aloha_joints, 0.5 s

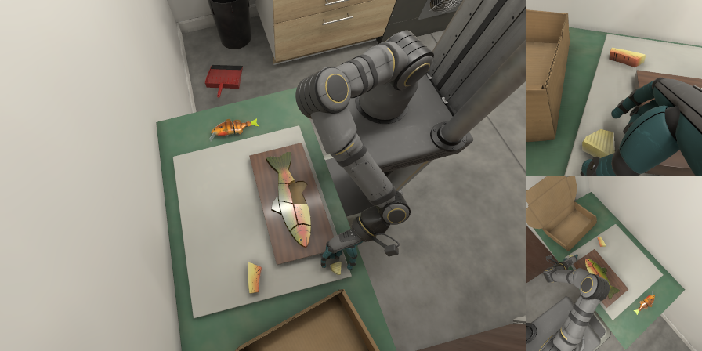R joints -14 71 57 119 43 -78 -1, 320 394 37, 20 57 -80, 95 -31 1, 36, tips 13 6 104, 13 73 105, 5 36 62. Torso joints 574. Base. Camera 475 432 838, -3 -39 -92, -97 24 -7
[-0.238, 1.232, 1.003, 2.076, 0.754, -1.354, -0.016, 0.45, 0.013, 0.006, 0.104, 0.013, 0.073, 0.105, 0.005, 0.036, 0.062, 0.574, 0.000, 0.000, 0.000]

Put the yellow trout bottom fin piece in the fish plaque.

[-0.257, 1.256, 0.978, 2.056, 0.733, -1.351, -0.002, 0.36, 0.013, 0.009, 0.105, 0.013, 0.067, 0.105, 0.005, 0.036, 0.063, 0.574, 0.000, 0.000, 0.000]
